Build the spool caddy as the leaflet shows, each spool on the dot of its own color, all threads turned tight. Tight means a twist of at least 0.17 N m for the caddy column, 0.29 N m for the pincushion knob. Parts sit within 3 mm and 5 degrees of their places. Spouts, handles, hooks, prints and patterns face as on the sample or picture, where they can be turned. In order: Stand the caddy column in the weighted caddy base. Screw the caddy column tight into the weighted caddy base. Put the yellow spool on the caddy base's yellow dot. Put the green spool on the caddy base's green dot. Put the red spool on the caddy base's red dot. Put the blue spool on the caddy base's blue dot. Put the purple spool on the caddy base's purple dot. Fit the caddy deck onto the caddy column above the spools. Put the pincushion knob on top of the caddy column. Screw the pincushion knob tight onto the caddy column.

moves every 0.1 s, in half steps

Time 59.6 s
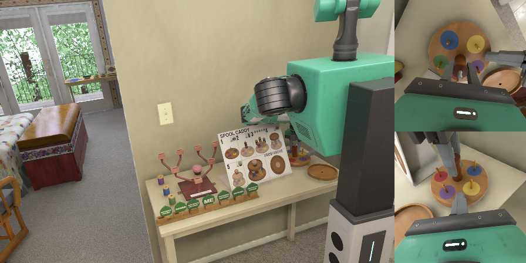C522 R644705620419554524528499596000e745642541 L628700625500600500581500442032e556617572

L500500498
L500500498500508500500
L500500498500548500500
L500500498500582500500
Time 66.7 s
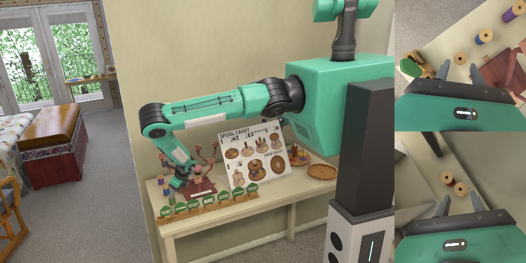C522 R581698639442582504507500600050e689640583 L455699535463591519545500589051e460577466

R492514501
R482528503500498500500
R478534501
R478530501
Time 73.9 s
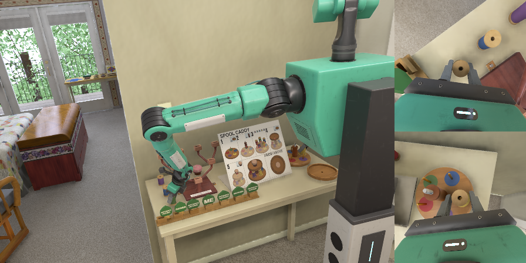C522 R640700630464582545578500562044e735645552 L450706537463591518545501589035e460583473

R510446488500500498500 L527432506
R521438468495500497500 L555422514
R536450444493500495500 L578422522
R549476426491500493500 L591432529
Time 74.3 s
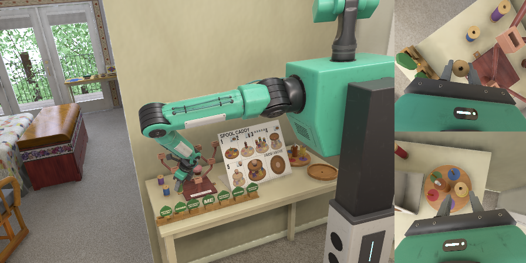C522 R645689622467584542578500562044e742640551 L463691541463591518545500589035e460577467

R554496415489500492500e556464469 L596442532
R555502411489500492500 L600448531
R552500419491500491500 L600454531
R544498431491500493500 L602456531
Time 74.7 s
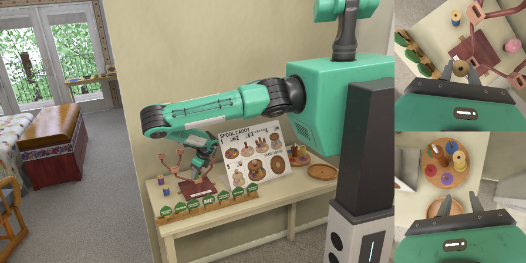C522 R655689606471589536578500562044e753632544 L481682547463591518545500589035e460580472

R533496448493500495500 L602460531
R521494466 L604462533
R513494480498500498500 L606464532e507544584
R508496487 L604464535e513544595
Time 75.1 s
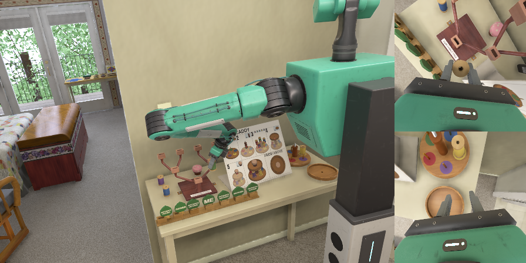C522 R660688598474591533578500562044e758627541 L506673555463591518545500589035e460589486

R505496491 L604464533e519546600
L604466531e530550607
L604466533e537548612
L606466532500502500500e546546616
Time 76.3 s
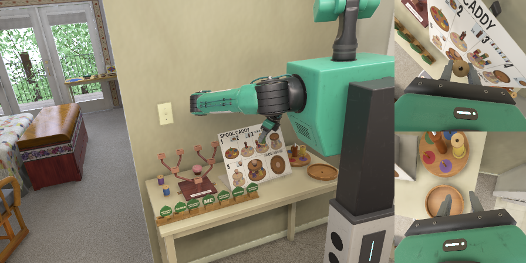C522 R661688598474591533578500562044e759627540 L569654577463590522553501585035e496594558

hold
L495500497
hold
hold
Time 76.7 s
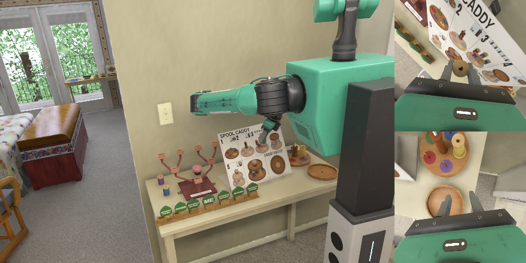C522 R661688598474591533578500562044e759627540 L569654577464591522553501585035e497594559

hold
R500500498 L498500498
R498500498 L495500497
hold
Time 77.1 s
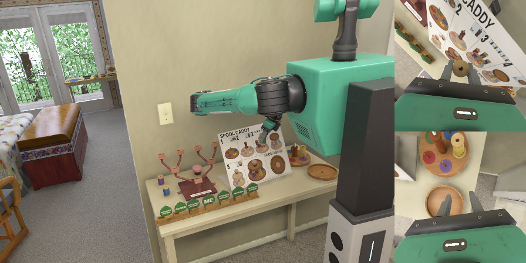C522 R661688598474591533578500562044e759627540 L569654577464591522553501585035e497594559

hold
hold
L543492516500504500500e543472540
L586484533500506500500e581466569
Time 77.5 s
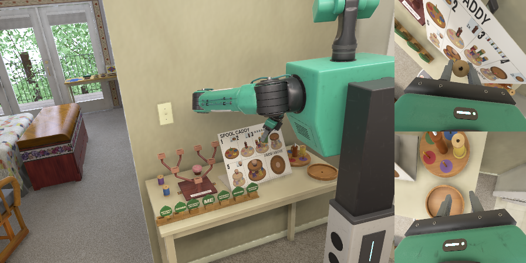C522 R660688598474591533578500562044e759627540 L574653580464591523555501584035e500593562

L609484548500508500500e603458575
L605490553500508498500e600460562
L594492560502508498500
L585496568502510498500
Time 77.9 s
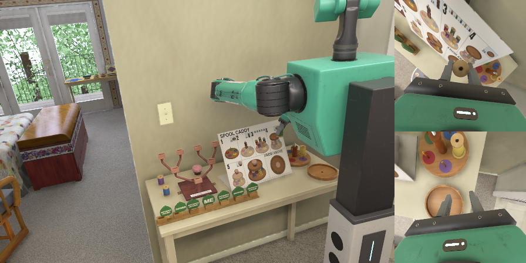C522 R661688598474591533578500562044e759627540 L596652592466591524559501580035e522585575

L578502575502510500500
L575504582502508500500
L572514586502508500500
L564526587502510498500
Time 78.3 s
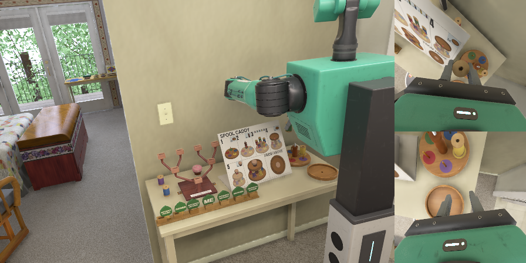C522 R661688598474591533578500562044e759627540 L611653607467591526563501577035e539586580

L545550582502510498500
L526572575502508498500
L505590560502508500500
L489598546502508500500
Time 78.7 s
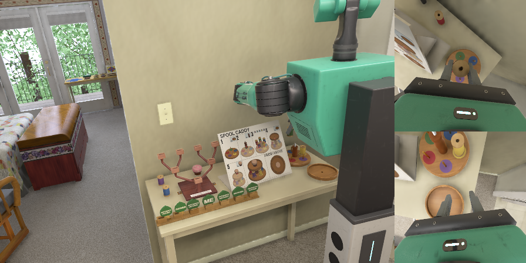C522 R661688598474591533578500562044e759627540 L618670625469591528568501573035e549593581

L481598531502508500500
L475590520502508500500e504542489
L477568512e503530491
L483544505
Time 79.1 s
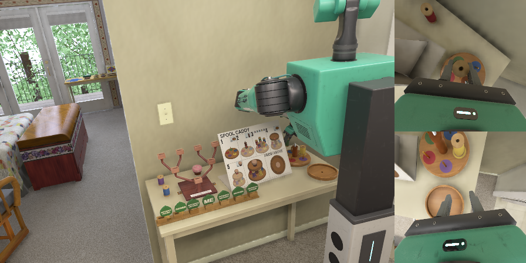C522 R661688598474591533578500562044e759627540 L614687629470591530571500570035e551601579

L488524502
L492514499
L495510497
L497508496
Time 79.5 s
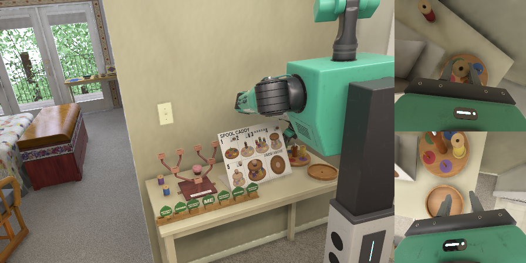C522 R661688598474591533578500562044e759627540 L613691629470591530571500570035e551603578

L498506498
hold
L500500498
L500500498
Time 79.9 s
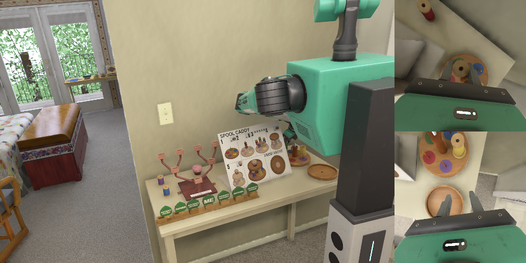C522 R661688598474591533578500562044e759627540 L613692630470591530571500570035e551604578

hold
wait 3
L497498496
R497498496 L497496496
hold
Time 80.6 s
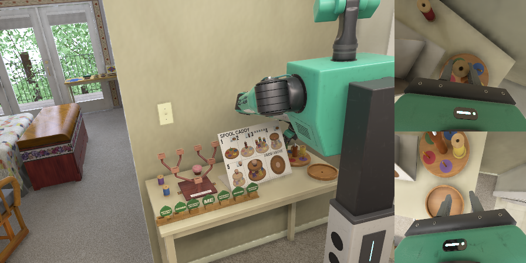C522 R661688598474591533578500562044e759627540 L612692629470591530571500570035e551604578

R497498496
L497498496
hold
L498498498
L498504502500500498500
L501508504
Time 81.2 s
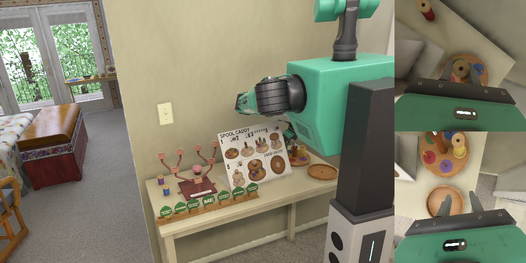C522 R661688598474591533578500562044e758627540 L612692630471591530571500570035e551604578

L500512502
L500512498
L499514496
L499514496
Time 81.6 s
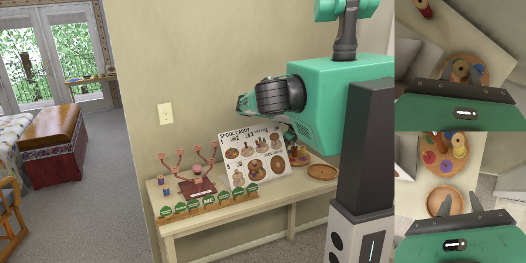C522 R661688598474591533578500562044e758627540 L612696630471591530571500570035e552606577

L498510498
L498502498
hold
hold
L500504498
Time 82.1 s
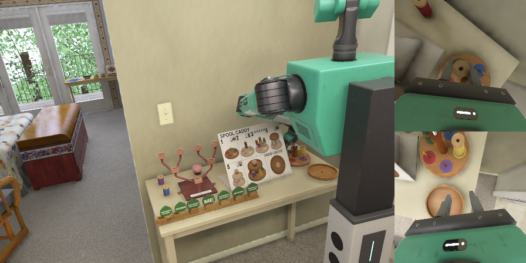C522 R661688598474591533578500562044e758627540 L612697630471591530571500570035e552607577

L500514498
L499520496
L498518498
L498518498
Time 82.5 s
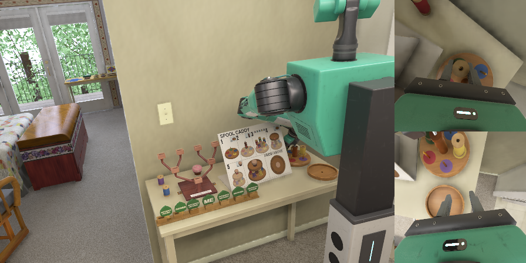C522 R661688598474591533578500562044e758627540 L613701630471591530571500570035e554609576

L498516498
hold
L499502496
hold
hold
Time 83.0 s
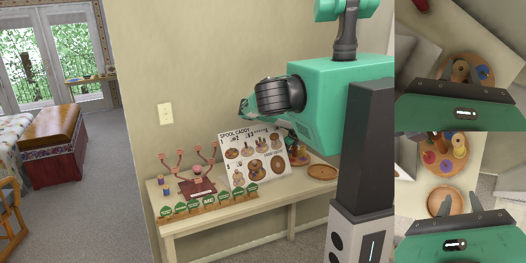C522 R661688598474591533578500562044e758627540 L612703630471591530571500570035e555611575

R498498498500500500506 L499500496498500498516
hold
L498498498500500500500
hold
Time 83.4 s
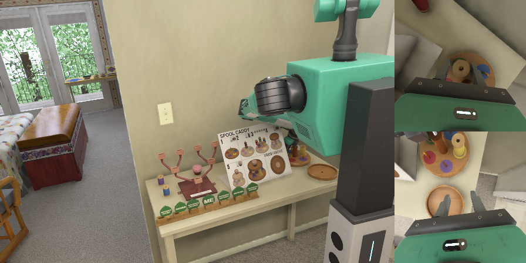C522 R660688598474591533578500562050e758627540 L612703630471591529571500570051e554611575

L498482498
L498456498
L503426493500502500500
L510406484500506500500
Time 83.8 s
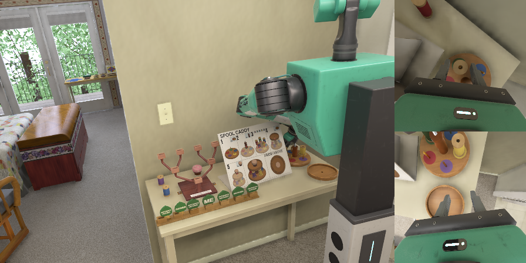C522 R660688598474591533578500562050e758627540 L612697630471591530572500570051e552606577

L519402465500512500500
L525412440500516500500e478448514
L530430417500518500500e485458510
L532442404500518500500
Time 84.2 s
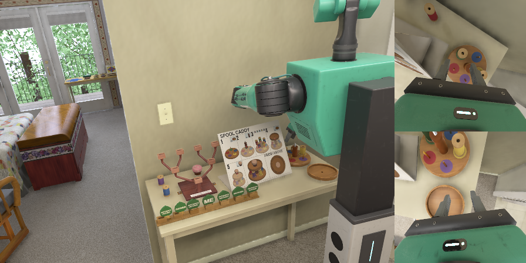C522 R660688598474591533578500562050e758627540 L618677619475591533579500561051e546596580

L517454402500518500500
L492464408500518500500
R484496504 L455478420500518502500
R460494518 L420490437500518502500
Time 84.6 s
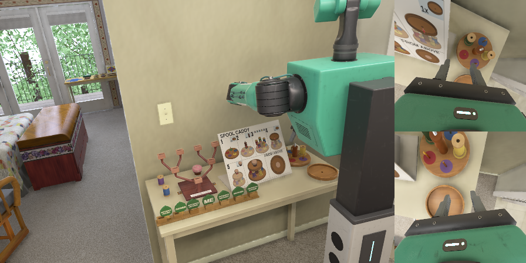C522 R660688598474591533578500562050e758628541 L617669600479591537587499550051e539592579

R437488536500496500500 L399496451500520500500e397474477
R419478553500490502500 L392500456498520500500e392470470
R412470562503480504500 L392500458498518500500e393472462
R411466564503470504500 L394500457500518500500e393476452
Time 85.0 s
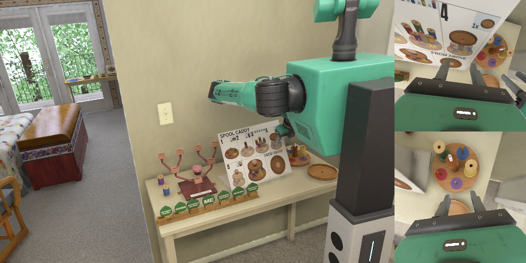C522 R644684609470590531573501568050e745637551 L595668591485591539593499537051e517586573

R413466566503464506500 L397498459500518500500e392472444
R413470568503462508500 L394500457500518500500e393472433
R414486570503462508500 L393502460500518500500e393474421
R414504572503462506500 L393500460500518500500e395468411
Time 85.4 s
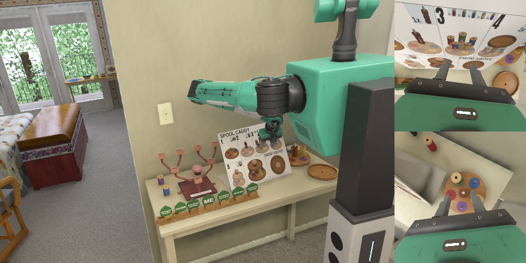C522 R626679623458588523552502585050e730638567 L573668582491591541597499524051e494580559

R415524564503462506500 L395500459500518500500e394484391
R411538550503464508500 L395502459500518502500e388510361
R408550534503464508500 L395504461500518502500e397518344
R405554525503462506500 L393504462502518500500e411510327
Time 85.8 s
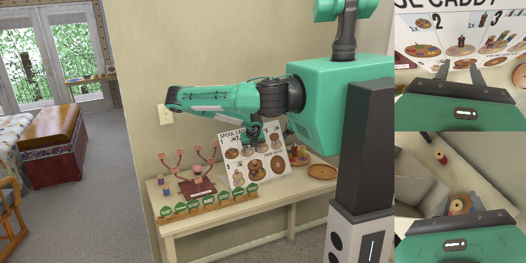C522 R606687635449586511527503596050e712639577 L551669574496591542599499511051e471580531

R403554515503462506500 L395506463502518500500e428506323
R397546504503462508500 L394506466502518502500e448494330
R400536493503464508500 L394506466500520502500e467488337
R405522484503466506500 L394506468500520500500e484480353
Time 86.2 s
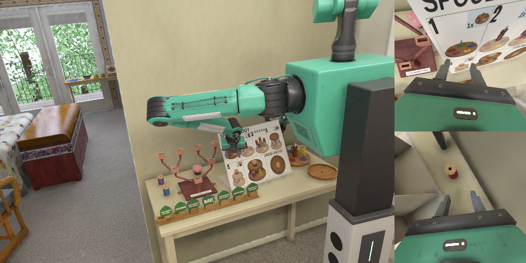C522 R585697637444583498499502600050e690640583 L528671567502590543600499497051e460580495

R420508482503474504500 L394508466500518500500
R447502484502486502500 L396510467502518502500
R470498490502494502500 L394512472502520502500
R485498494 L395514474500520502500
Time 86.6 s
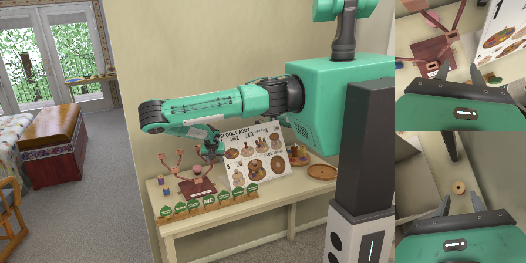C522 R572698634443582492486500599050e678639584 L508673561507590543599499485051e460575469

R495498497 L395516476500518502500
R500498498 L393518476500518502500
L393522478500516500500
L394526482e504502489
